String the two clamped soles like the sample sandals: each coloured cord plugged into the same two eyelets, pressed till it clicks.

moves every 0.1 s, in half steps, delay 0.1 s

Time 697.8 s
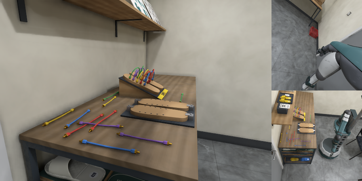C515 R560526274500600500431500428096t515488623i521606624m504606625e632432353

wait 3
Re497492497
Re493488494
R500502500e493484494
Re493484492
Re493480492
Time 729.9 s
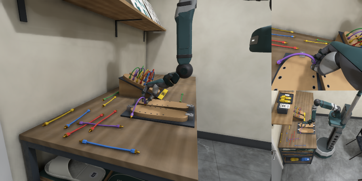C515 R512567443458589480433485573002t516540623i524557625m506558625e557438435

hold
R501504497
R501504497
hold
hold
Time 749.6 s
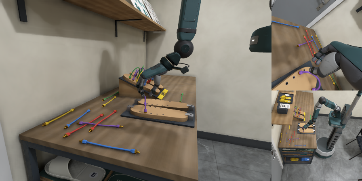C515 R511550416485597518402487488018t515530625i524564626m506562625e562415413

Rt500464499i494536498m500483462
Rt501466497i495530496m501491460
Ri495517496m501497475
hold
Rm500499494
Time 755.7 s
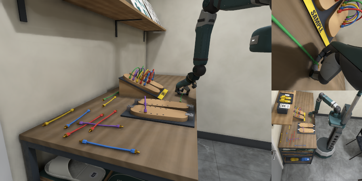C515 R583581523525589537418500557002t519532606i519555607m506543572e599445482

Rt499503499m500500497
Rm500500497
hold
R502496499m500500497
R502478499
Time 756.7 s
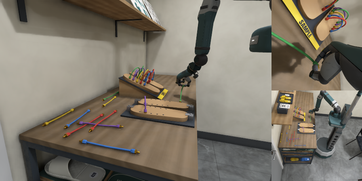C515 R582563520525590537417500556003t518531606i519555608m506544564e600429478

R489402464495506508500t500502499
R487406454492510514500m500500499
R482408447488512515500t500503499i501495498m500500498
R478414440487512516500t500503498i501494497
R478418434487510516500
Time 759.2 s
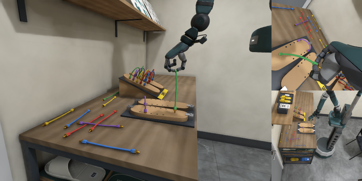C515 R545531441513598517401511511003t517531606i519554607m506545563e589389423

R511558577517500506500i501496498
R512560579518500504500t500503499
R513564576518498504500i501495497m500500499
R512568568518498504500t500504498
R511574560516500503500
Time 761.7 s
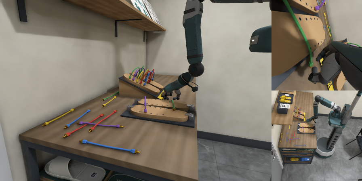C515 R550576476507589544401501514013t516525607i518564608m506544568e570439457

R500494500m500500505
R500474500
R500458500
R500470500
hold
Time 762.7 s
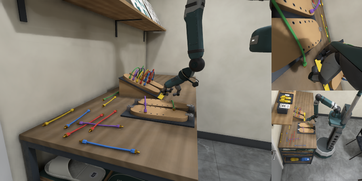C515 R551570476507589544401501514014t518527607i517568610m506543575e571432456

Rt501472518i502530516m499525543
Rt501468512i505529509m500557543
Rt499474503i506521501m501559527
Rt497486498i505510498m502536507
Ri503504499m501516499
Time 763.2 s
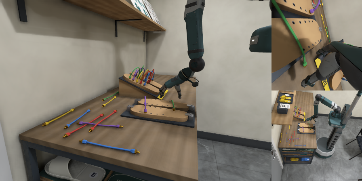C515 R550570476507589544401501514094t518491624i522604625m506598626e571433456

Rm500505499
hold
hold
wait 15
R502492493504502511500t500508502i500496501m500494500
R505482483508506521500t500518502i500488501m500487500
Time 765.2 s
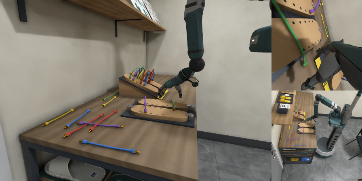C515 R550569476506589545401500514096t515488623i524606624m506606625e571433456

R505480479507506525500i500486501m500487500
R504480482507506525500t500513500i500488500m500487500
R504482482508504527500t500511500i500489500m500488501
R506482481507504525500t500506500i500488500m500488500
R504488488504502516500t500507500i500489500m500489500
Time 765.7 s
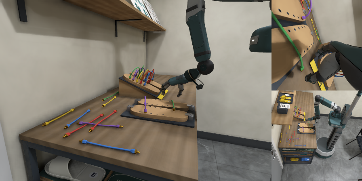C515 R551565471490586550404478518065t516508624i524589625m506588625e569437456

Ri500495500m500495500
Ri500496500m500497500
Rt500499500i500499500
Rt500504499i500496499m500497499
Rt500502500i500499500m500499500
R500500500t500507499i500496499m500497499
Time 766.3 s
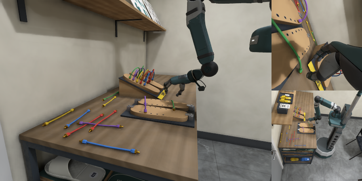C515 R551563470485584552406472518045t516516624i524576625m506577625e568440455

Rt499500500i500501500m501501500
hold
hold
R503524501502498495500t500510500i500489500m500489500
R503548501504496492500
R503554503502496493500t500504500i500496500m500496500
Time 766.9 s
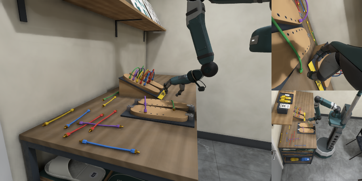C515 R552566470486584552405474517035t515521624i524571625m507572625e567444456

R500544504500498496500t500505500i499499500m500499500
R500534506501500497500t500502500i500498500m500498500
R499526509t500503500
R498514507t500504499
Rt501512497i499495499m499495498
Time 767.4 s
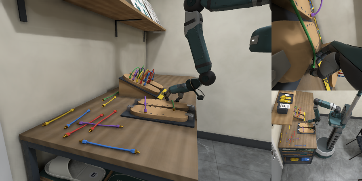C515 R551576472488584553404476516023t515528624i524566625m507566625e567452457

Rt502518495i499492498m499492497
Rt502516495i499492498m500492497
Rt499491502i501504501m501503502
Rt499486504i501506502m501505503
R500500500t499484504i501507502m500506503
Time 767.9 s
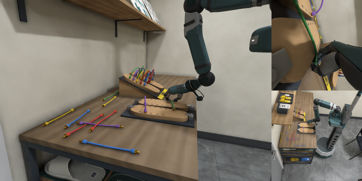C515 R551576472488584553404476516011t516536622i524562624m507562624e567452457

Rt500494502i500502501m500502501
hold
Ri500499499m500499499
Rt501505500i500493499m500494499
Rt501506500
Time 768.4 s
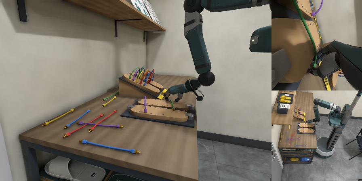C515 R551576472488584553404476516021t515529625i524565625m507565625e567452457

Rm500495500
Rt500505500i500496500m500495500
Rt500505500i500496500m500495500
Rt500505500i500496500m500495500
Rt500500499i500495500m500501500
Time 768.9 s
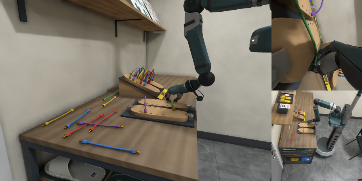C515 R551576472488584553404476516007t515536625i524557625m507558626e567452457

Rt500505498i499499499m499497498
Rt501512496i499497498m499494497
Rt502515495i498496498m499492497
Rt501512497i499496499m500494498
hold
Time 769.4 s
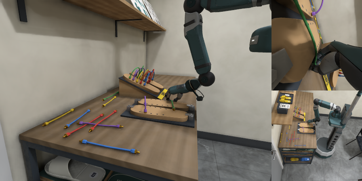C515 R551576472488584553404476516004t515538624i524557625m506558625e567452457

Rt501511496
Ri499495498
hold
R500492500498500501500
R497464497496502501500
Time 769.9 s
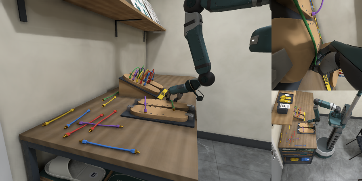C515 R551576472488584553404476516004t515538624i524556625m506558626e567452457

R493434492491504503500
R487410481483506506500
R482398475477508506500
R477394472473510508500t501513496i499495498m499493497
R473396467473510508500
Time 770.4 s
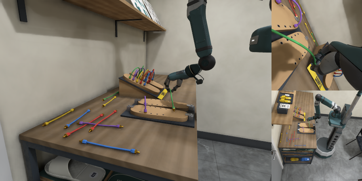C515 R548556467487590542406475524004t515538624i524556625m506558626e569431453

R468406459475506507500
R458422445477500506500
R448452430482492503500t501511496m500493497
R439478416485484501500t501512496
R432496410490480502500
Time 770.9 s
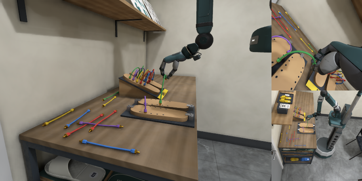C515 R537536452482596522407476529004t515538624i524556625m506558626e577405436

R432504410490480502500t501514495i498494498m500492496
R436512413489484504500t502516494i498493498m500491496
R446526428488490507500
R468550459485504510500
R488566492480516516500
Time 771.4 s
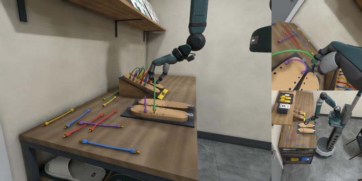C515 R521540432477597510405475520004t515538624i524556625m507558626e569407423

R502566510478522517500
R506558515476524515500
R504544516474526512500
R504534516474526510500
R504528516474526510500
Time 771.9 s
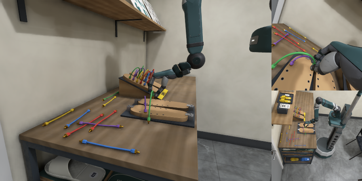C515 R521556434464593494417471548004t515538624i524556625m507558626e558428429

R504528518474526510500
R502528516474524510500
R502528516474524510500
R498528518477522508500
R494526519483516506500
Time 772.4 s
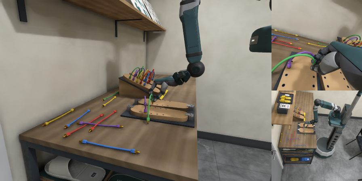C515 R521563437454587482431478569004t515538624i524556625m507558626e557436432

R494524513492510503500
R498518505
R501510502
R503504501500500500500
hold
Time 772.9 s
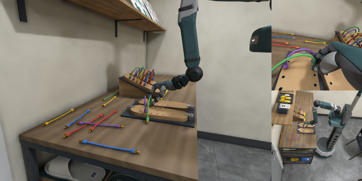C515 R520567439451585480436481574003t516538624i524556625m507558626e556442434

hold
hold
hold
R500498500
R498494501
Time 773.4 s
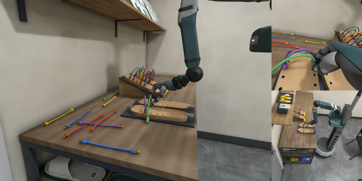C515 R520567439451585480436481574003t516538624i524556625m507558626e556442434

R496494506t501513496i499494498m499492497
R493496509500502500500t501511496i499495498m499493497
R495504508
R499512503
hold
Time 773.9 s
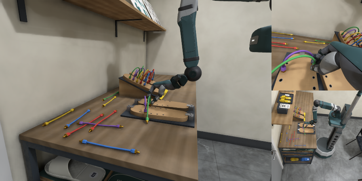C515 R519567441451585480437481575004t515538624i524556625m506558626e556441435

hold
R500502500t501513496i499494498
Rt501514495m500492497
Rt502519493i498492497m500490495
R501508502494504500500t502523490i497489496m499488494
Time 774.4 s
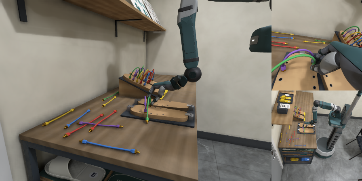C515 R519567441451585480437481575003t516538624i524556625m506558626e556442435

R501512504490508502500t502524490m499487494
R503516503492506501500
R504518500
R502518499t502523490
R497518499i497488495
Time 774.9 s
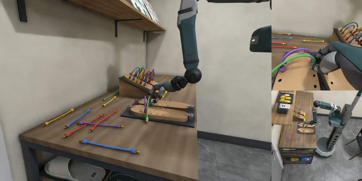C515 R519569441449583478440483578002t516540624i524557625m506558626e556444436

R499516496
R502516495
R503518497
R502516499
R500508500
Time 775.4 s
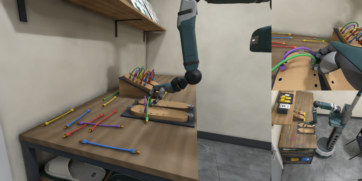C515 R519570441449583479440483578002t516540624i524557625m506558625e556445436

R500502500
R500500500
hold
hold
Rt502520492i498490496m499489495
Rt500508496i499497498m500497497
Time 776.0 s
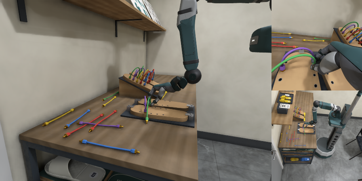C515 R519569441450584478440484578003t516539624i524557625m506558626e556444436

Rt499494500i500506500m500505499
R500502500t499489500i500509500m500508500
Rt499488501i500509501m500508501
hold
Ri500503500m500501500
hold
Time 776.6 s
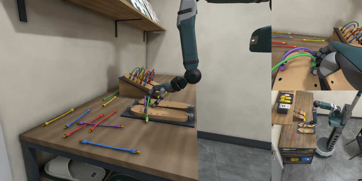C515 R519570441450584478440484578022t515528624i524565625m506567626e556444436

R503488501
R510468505500502500500
R510444498499500496500t500500501
R503424484499496492500t500501500i500499500
R492422467498488484500
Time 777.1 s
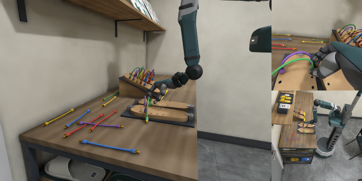C515 R520563441450584478440485578025t515527625i524567625m506566625e558437435

R482434451500482477500
R476454441498478473500
R474476437498478473500
R474496437500476472500
R474512437500476472500
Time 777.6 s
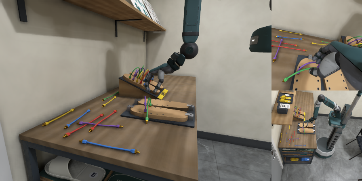C515 R516549427475592471425501566023t515528625i524566625m506566625e564413422

R475532439500478472500
R477552444500480477500
R481564454501482480500
R486568462501486485500
R491552476501492491500
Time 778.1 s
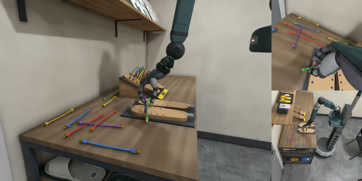C515 R512559414500595469417517552023t515528625i524566625m506566625e559420415

R496526489
R499506498500500500500
R500498500500500500500
hold
R500500500
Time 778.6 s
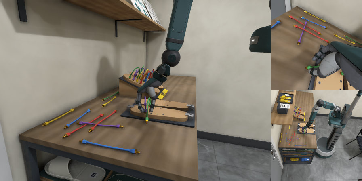C515 R511566411505595469415521549023t515528625i524566625m506566625e556425413

R500512500502496499500
R498530501505490496500
R497540499505488496500
R500538496504492499500
R502524495
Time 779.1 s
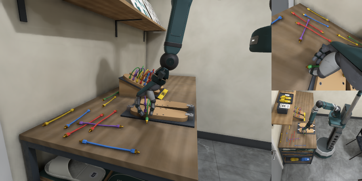C515 R510571411509596472413521545023t515528625i524566625m506566625e555430413

R501510497
hold
hold
hold
Rt500505500i500496500m500495500
hold
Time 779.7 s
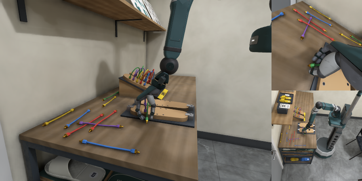C515 R511574410509596473412521544023t515528625i524566625m506566625e554433413

Rt500505500i500496500m500495500
Rt500505500i500496500m500495500
Rt500505500i500496500m500495500
Rt500505500i500496500m500495500
Rt500505500i500496500m500495500
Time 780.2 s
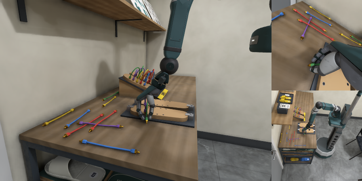C515 R511574410509596473412521544009t515535625i524560625m506558625e554433413

Rt500500499i500495500m500499500
Rt500506498i499498499m500498498
Rt501512496i499496498m500495497
Rt501513496i499497498
hold
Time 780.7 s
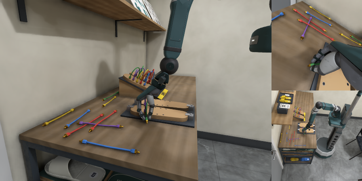C515 R511574410509596473412521544004t515538624i524557625m506556625e554433413

Ri499495499
hold
hold
R501482502503494503500
R503466503507488506500
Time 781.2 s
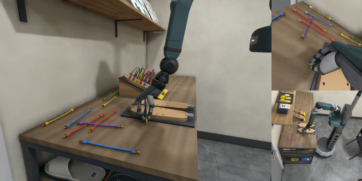C515 R511574410509596473412521544003t516538624i524558626m506556625e554433413

R505462502512480508500
R505468502515474512500
R505472502517472511500
R505474502519472510500
R505472502519472512500
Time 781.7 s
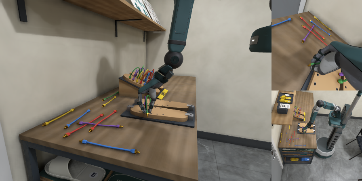C515 R512566411505599485405509528003t516538624i524557626m506556625e556426413

R507474502519474512500
R500478504519474512500
R492482507522474513500
R483490511522476513500
R475496513522478513500
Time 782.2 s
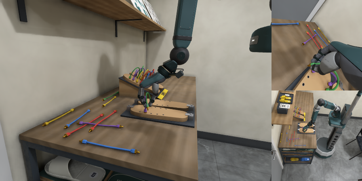C515 R511560413495600504400495504003t516538624i524557626m506556625e558422412

R471500515524478512500
R471500515524478512500
R471500515526478512500
R473502514526480512500
R480514514521484509500
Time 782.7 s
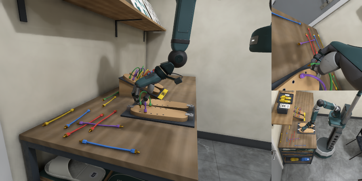C515 R504559418481595524403486481003t516538624i524557626m506556625e556425413

R488526513515490507500
R505528513
R516524513503500503500
R516520509
R510518505
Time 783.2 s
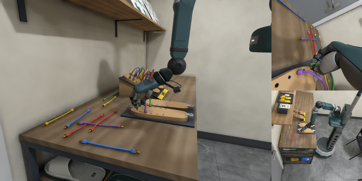C515 R502565422474591533406483471003t516539624i524558626m506556625e554434415

R503512501
hold
Rt501511496m499494497
Rt501513496i498494498m499493497
Rt501515495i498493497m500492497
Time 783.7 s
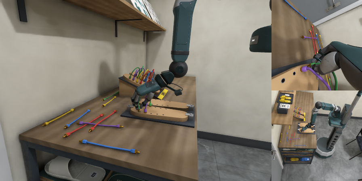C515 R503566422474591533406483472003t515539624i524557626m506556625e553435415

R502496499
R503492501i499492497
R505494502500500500500t501512496i499493498m499493497
R510496503t500510496i499494498m499494497
R507504502
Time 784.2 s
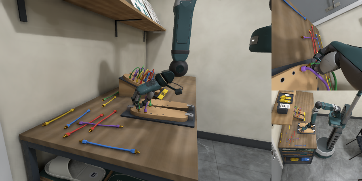C515 R504566422474591533406483472002t516539624i524557625m507556626e554434415

R503510501
R500510500
Rt501512496m500493497
Rt501513496i498493498
Rt501515495i498493497m500492496
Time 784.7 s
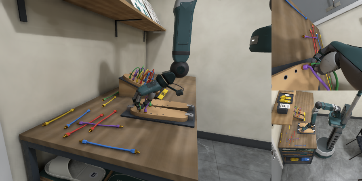C515 R504567423474591534406483472002t515539624i524557625m506555625e553435416

Rt502518493i498491496m499490495
R503508501498504507500t502523490i498488495m499488494
R504514500497506514500t503524490
R506518498498504511500m499488494
R503520497t503523490
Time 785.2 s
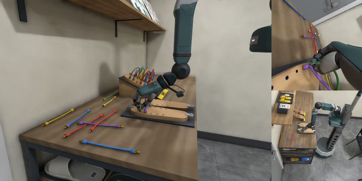C515 R505568423469589533406477474001t515540624i525556625m507556625e552438416

R500520500500500500500
R497520503
R500520504
R503520503
R503518501
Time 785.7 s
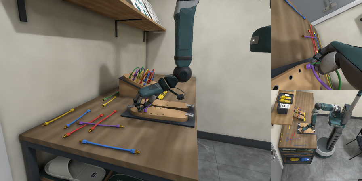C515 R505569423468589533406476474000t514541624i525555625m506556625e552439416

R500516500
R500508500
R498502501
R498500501
hold
